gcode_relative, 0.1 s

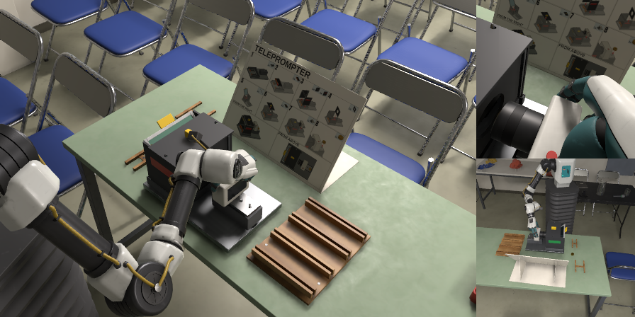R 477 -368 140, 16 33 -93, 94 -34 4, 95, tips 13 -9 122, 19 101 124, 2 100 125, -10 42 56, -22 42 51. Base. Camera -339 -739 1067, 66 28 -69, 39 -92 0

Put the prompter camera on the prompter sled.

G91 G1 X0.0 Y0.0 Z0.0 A0.0 B0.0 C0.0 S96.0
M100 (thumb) -3.7 -26.2 -5.2
M100 (index) 1.2 23.8 -5.8
M100 (middle) -0.7 24.7 -2.3
